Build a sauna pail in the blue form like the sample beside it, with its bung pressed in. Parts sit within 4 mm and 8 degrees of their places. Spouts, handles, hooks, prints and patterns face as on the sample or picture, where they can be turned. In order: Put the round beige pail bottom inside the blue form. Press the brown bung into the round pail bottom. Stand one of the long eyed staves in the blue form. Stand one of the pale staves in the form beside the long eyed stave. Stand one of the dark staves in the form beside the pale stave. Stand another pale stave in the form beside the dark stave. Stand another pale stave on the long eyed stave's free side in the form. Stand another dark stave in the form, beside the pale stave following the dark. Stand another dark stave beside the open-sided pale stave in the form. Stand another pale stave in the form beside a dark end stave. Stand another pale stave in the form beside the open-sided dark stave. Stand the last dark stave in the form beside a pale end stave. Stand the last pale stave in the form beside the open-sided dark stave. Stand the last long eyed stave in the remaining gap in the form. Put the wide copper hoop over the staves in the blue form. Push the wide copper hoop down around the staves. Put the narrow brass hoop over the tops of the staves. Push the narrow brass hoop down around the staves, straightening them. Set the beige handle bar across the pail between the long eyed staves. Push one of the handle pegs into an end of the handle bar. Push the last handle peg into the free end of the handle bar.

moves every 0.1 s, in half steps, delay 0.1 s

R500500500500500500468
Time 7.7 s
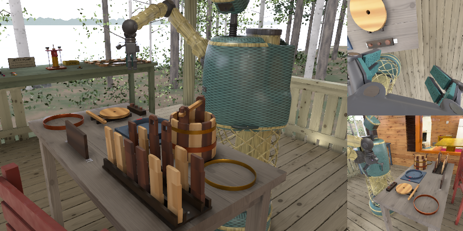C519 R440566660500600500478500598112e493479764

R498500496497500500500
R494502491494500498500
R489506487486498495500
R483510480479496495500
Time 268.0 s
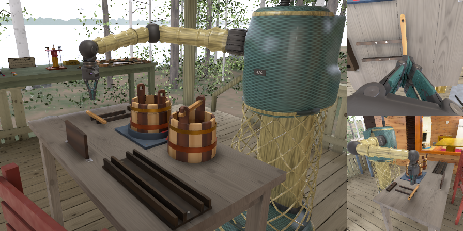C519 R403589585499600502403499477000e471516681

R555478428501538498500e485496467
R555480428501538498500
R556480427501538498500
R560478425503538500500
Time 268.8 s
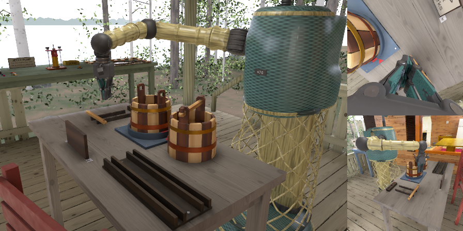C519 R427580554501600505406500533000e464509663

R557476425501538498500e487484443
R560476425501538498500e488482442
R557478428501538498500e489484440
R552482432501534498500e491486444
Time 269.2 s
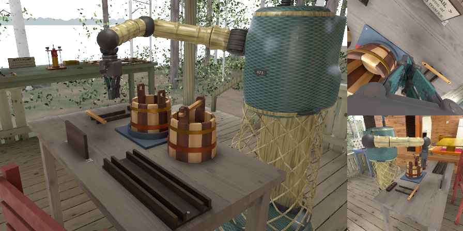C519 R439575538504600506419500559000e462506650

R547486438501530498500
R537492453501524498500
R527502470500518500500
R520522493
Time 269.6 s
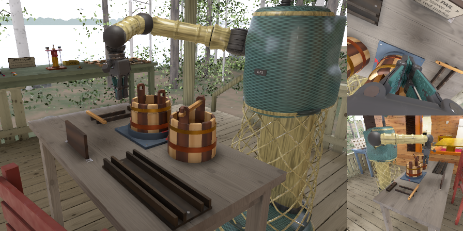C519 R448573527506600506432499573000e461503642

R519536509498502499500e499518509
R515540513e498524513
R512532511
R508518506
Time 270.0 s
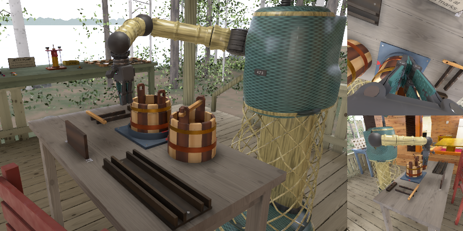C519 R451579527506600505435500576000e460506642

hold
hold
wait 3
R500500500
R499500502
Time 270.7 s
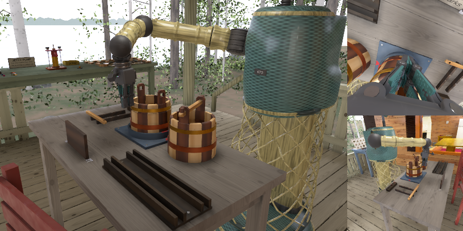C519 R452582528506600505434500576000e460507643

hold
hold
hold
R509506504
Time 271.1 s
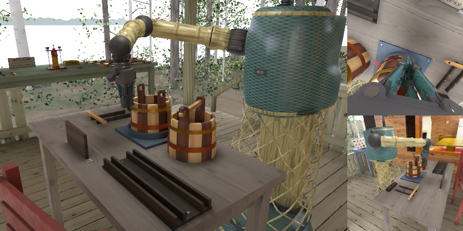C519 R452582528506600505435500576000e460507644

R513514509
R510516510
R505514504
R501512498
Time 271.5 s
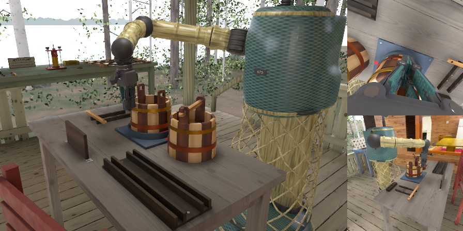C519 R454585530506600505434500576000e460508645

R501512498
R500514500
R499518502
R499522502
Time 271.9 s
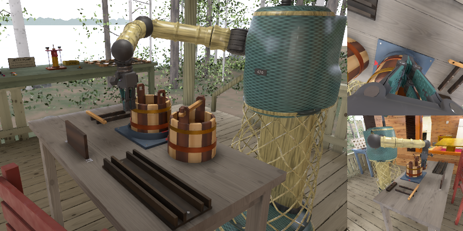C519 R454586529506600505435501576000e460508644

R500522503
R500522503
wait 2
R500516503
R500508503e500510507
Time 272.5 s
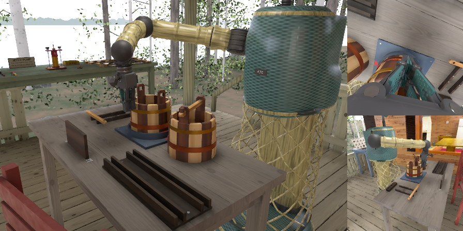C519 R454586529507600505435501576000e460508644

R499500502
R497492500
R494484495
R490476490
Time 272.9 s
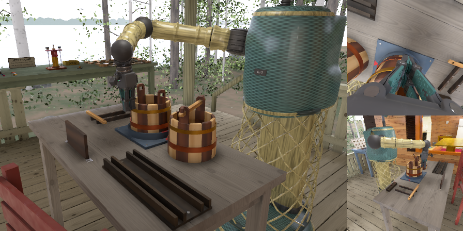C519 R453586529506600505435500576000e460508645

R493482490
hold
hold
hold
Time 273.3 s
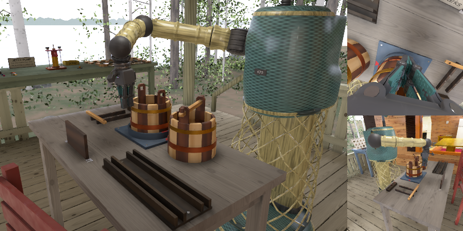C519 R452582528506600505434500576000e460507643

R497486498500500500534
R493472493
R490460490
R490458490e501486491
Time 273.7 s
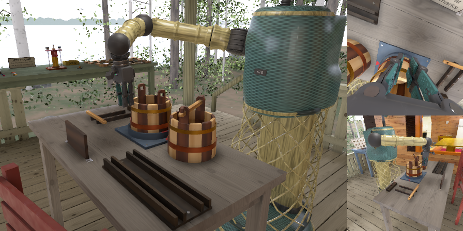C519 R450578527506600505434500576034e461504642

R495466494503494500500e500494493
R500482500504486498500
R503490502504478498500
R506492505505474496500
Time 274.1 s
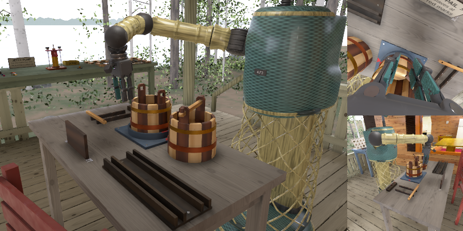C519 R449573526507599508428500569034e461503641

R510494507505468496500
R509498509505464496500
R509498509508464496500e499502492
R509498509510464497500e498504489
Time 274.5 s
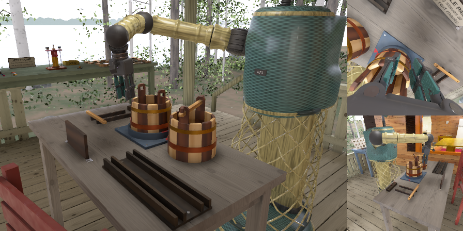C519 R451572528507599513414500552034e461502640

R509498509508464499500
R510496510508466499500
R510496510508466499500
R507496510508464499500
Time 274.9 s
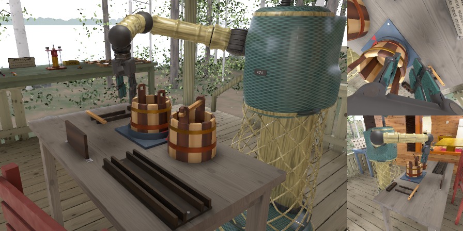C519 R453571531504598521403498524034e461501637

R507498510508464499500e499500494
R509496509508464499500e499500494
R509498509509464501500e500496493
R509496509509464501500e501494496
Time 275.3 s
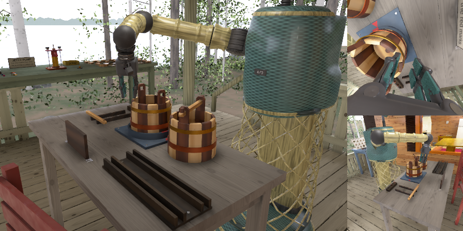C519 R454571533497596527400498497034e461501636

R509496509509464501500
R509496509508464503500
R509498509508466503500
R509498509508466503500e504480501
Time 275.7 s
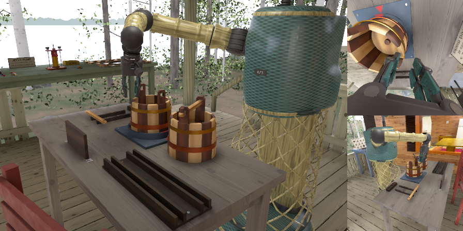C519 R456570534489595531404497473034e461499636

R509496509508464503500e508466499
R509496509506464505500
R507496507506468505500
R505498506506474505500
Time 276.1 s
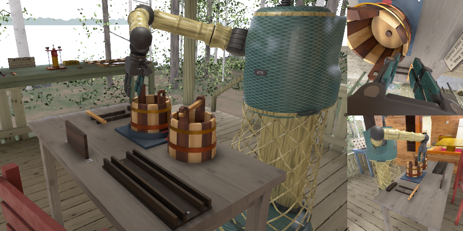C519 R458570537477592531415497447034e462493636

R504498505503480502500
R503498502502486501500
R503498502502494501500
hold
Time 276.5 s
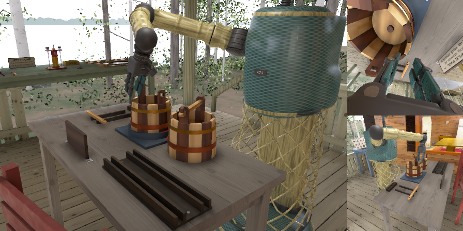C519 R458569537472591530422497438034e463492637

hold
R501512498
R501524498
R501536498e494520495
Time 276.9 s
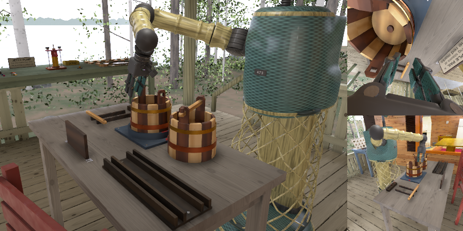C519 R458572537472591531422497438034e462493636

R502540497e494522495
R502534497e495516496
R501522498
R503510500
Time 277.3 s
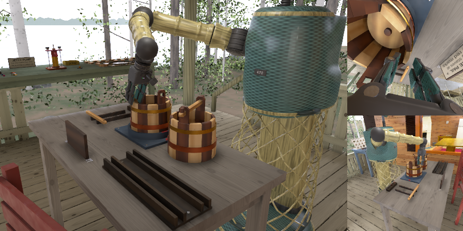C519 R458579537472591531422497438034e461497635

hold
hold
hold
R501498498500500500474
hold
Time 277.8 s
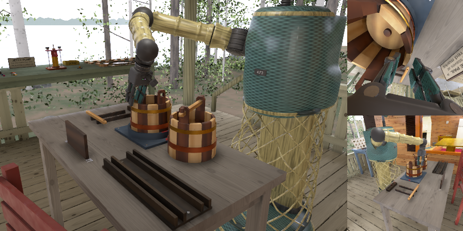C519 R458580537472591531422497438033e461497635

hold
R500500500
hold
hold
R500500500500500500496
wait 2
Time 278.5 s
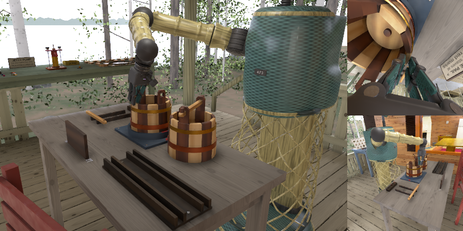C519 R458579537472591530422497438011e461497635

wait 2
R500500500
R499500502500502500500
R498500503
R496500505500504500500
hold
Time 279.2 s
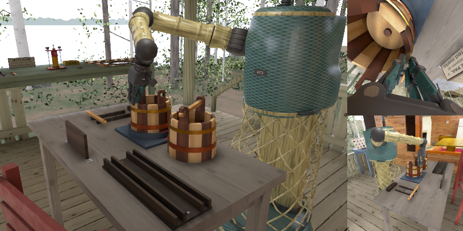C519 R458579537473591531421497439011e461497636

hold
hold
R500500500500500500512
hold
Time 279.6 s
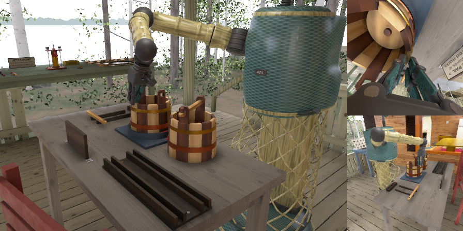C519 R458579538473591531420497440016e461497636

hold
hold
R501492498
R501484498
R502472501
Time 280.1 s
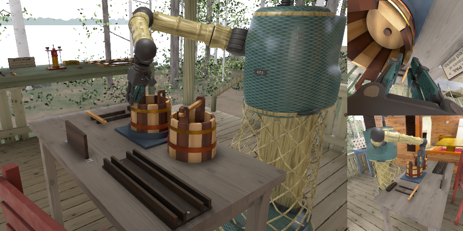C519 R458579538473591531420497440024e462496636

R502462501e503490510
R501460498
R501468498
R501480498
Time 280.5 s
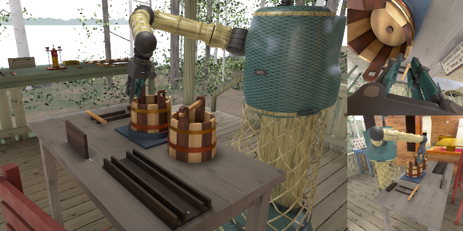C519 R458571538473591531420497440024e462493637

R500490500
hold
hold
hold
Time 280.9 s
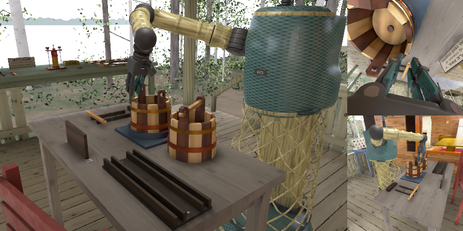C519 R458569538473591531420497440024e463493638

R504492508497500498476
R508482516492498494500
R512470528487498491500
R515462538483500485500
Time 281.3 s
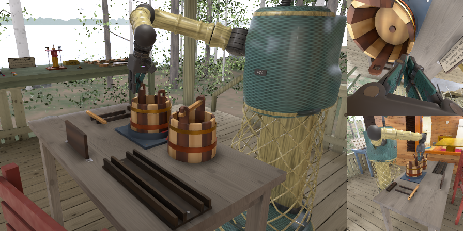C519 R459567540476593527421497439000e463493641

R517454547480500480500e516518601
R520450557478500479500e522524612
R522456561478500479500e526530610
R520466557480500480500
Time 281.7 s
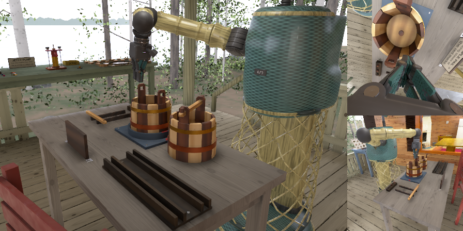C519 R462557551489599512420498439000e467495661

R517480545485498484500
R514494532488498489500
R509516519493500493500
R503534510
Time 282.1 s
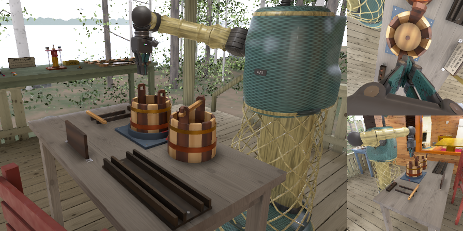C519 R466554560499600500421499439000e472501679

R500538503
R501532498
R502516497
R503504500
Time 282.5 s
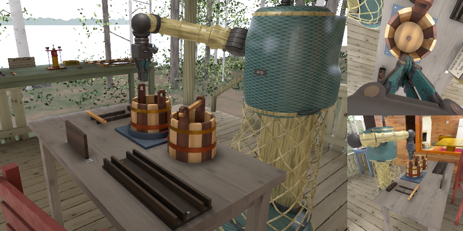C519 R466562561500600500421500439000e472504681

hold
hold
R501500498
R501504496
R501508496
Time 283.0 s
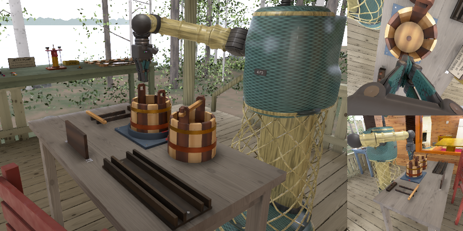C519 R466562561500600500421500439000e472504681

R502510497
R501510498
R501512498
R501512498
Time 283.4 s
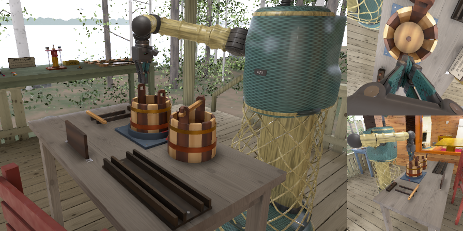C519 R466564560500600500421500439000e472504680

R503512500
R500500500
hold
hold
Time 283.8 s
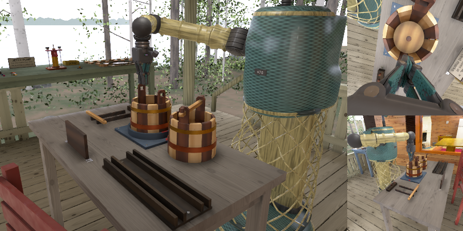C519 R466565560500600500421500439000e472504680

R503500500
hold
hold
R500504500
R500510500
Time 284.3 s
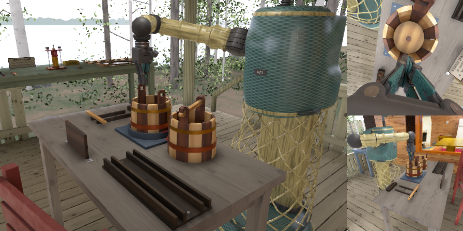C519 R466565560500600500421500439000e472504680

R501516498
R501522498
R500530500
R500534500
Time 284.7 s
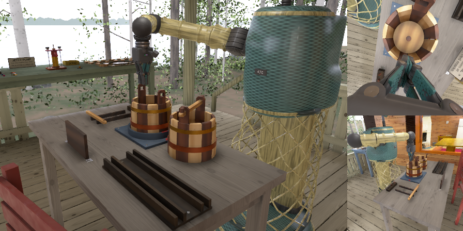C519 R466565560499600501421499439000e472504680

R500536500
hold
hold
R504536495
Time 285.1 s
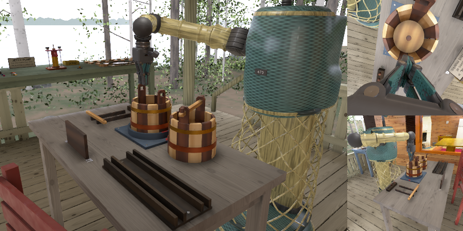C519 R466565560498600501421499439000e472504679

R507536490
hold
R505536494
hold
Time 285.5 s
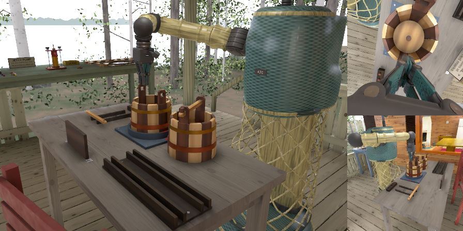C519 R467565559497600502421499439000e471503678

hold
R505536494
R507536490
hold
hold
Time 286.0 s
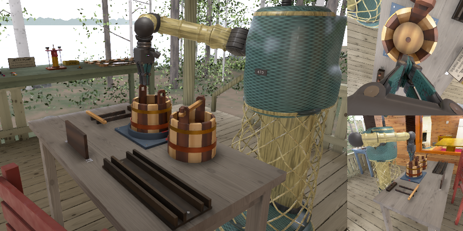C519 R468565558498600502421499439000e471503677

hold
hold
R497528500
R497520500
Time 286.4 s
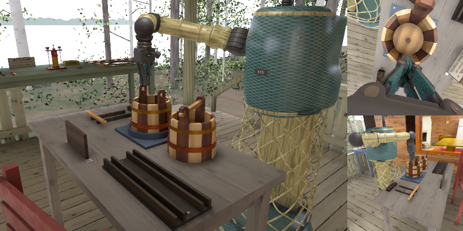C519 R468565558498600502421499439000e471503677

R496514502
R497508500
hold
hold
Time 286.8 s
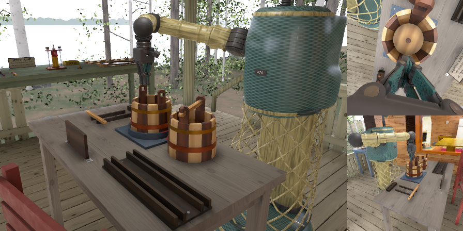C519 R468565558499600501421500439000e471503678

R495508506
R492508511
R488508513
R489508512
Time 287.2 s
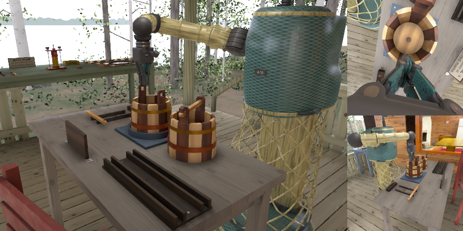C519 R467565560499600500421500439000e472503679

R494500508
R498490503
R500478500e500502503
R501468498
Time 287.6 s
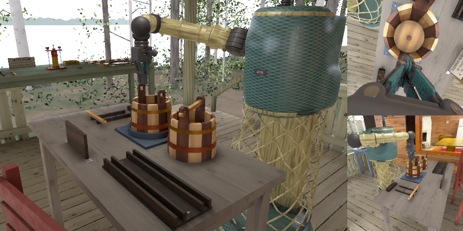C519 R465563561500600500421500439000e472504681

R501464498
R501464498
R501478498
R501492498
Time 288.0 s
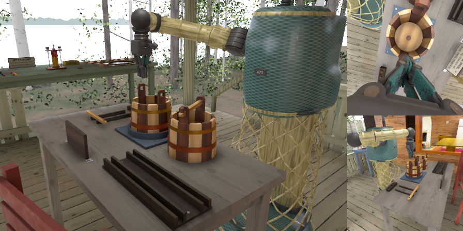C519 R465556561500600500421500439000e473502681

hold
hold
R506500502502496501534
R514502505505492504500
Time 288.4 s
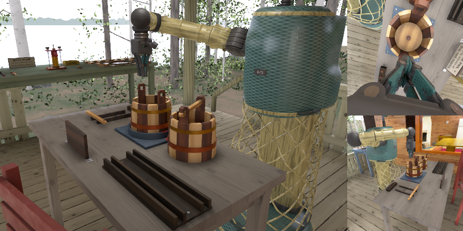C519 R465556561500600500421500439000e473502681

R523504509508488506500
R531504512511482508500
R534506515513478512500
R537510517517474515500
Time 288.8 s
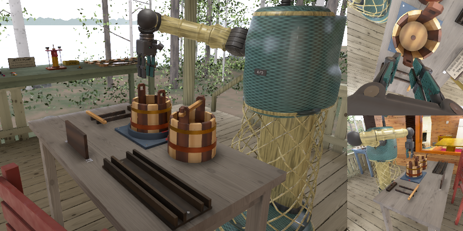C519 R471557564493599508430500429034e473500680

R535516516518472516500
R532520514515472516500e493500483
R526528509514472518500
R519536509513474517500
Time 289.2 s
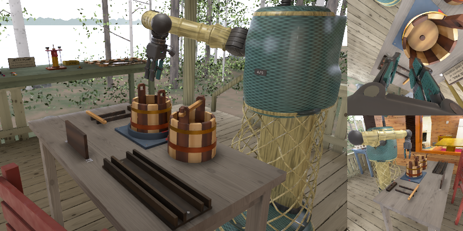C519 R478561567478596516446501416034e471499676

R514536505511478515500
R510532503509480514500
R506524502507484510500
R506516502505490506500
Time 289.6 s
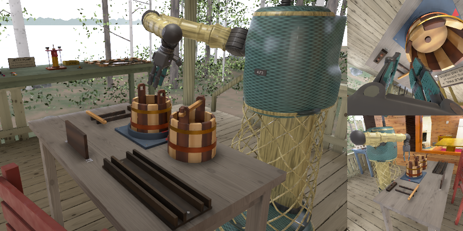C519 R480568568465592518459503409034e470499673

R504508501
hold
hold
hold
R501512498
